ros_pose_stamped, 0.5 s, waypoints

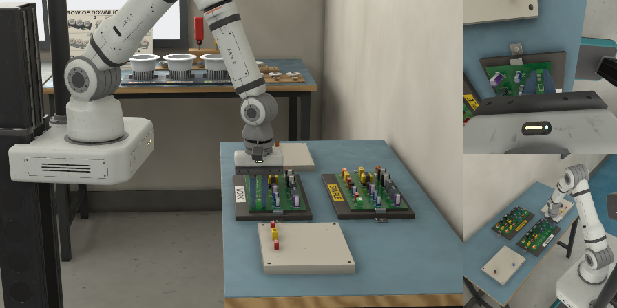R 501 -162 36, 0 0 -100, -99 -16 0, 13. Base. Camera 670 -1866 680, -13 95 -29, 99 13 -1
pose: {position: {x: 0.5007, y: -0.1622, z: 0.0356}, orientation: {x: 0.762, y: -0.648, z: 0.002, w: 0.001}}
gripper: {position: 0.0133}
base: {forward: 0.0000, left: 0.0000, turn_left: 0.000}

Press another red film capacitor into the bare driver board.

pose: {position: {x: 0.5004, y: -0.1630, z: 0.0438}, orientation: {x: 0.765, y: -0.644, z: 0.004, w: 0.001}}
gripper: {position: 0.0187}
base: {forward: 0.0004, left: 0.0000, turn_left: 0.000}
